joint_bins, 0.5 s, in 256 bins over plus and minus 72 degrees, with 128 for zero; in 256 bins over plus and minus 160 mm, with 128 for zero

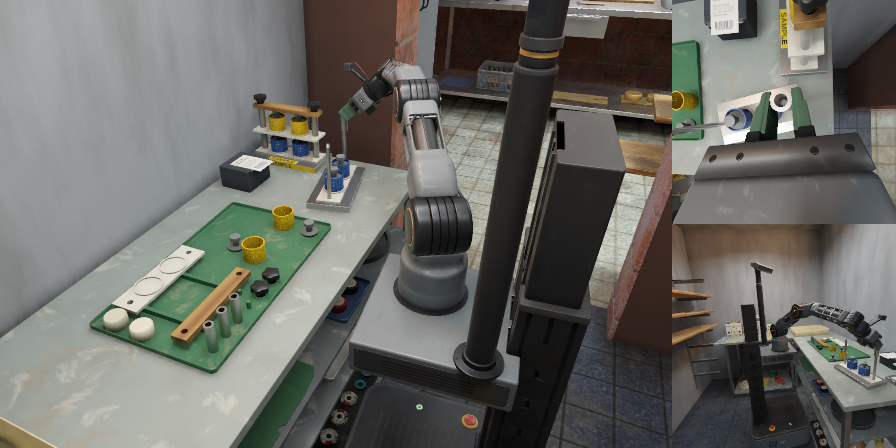R joints 66 54 49 48 65 -84, 440 -557 1019, 73 1 -69, 1 -100 0, 20. Torso joints 466. Base. Camera -45 834 1575, 30 -78 -55, -94 -34 -2

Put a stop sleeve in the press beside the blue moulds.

128 138 137 136 116 112 42 128 128 128 128
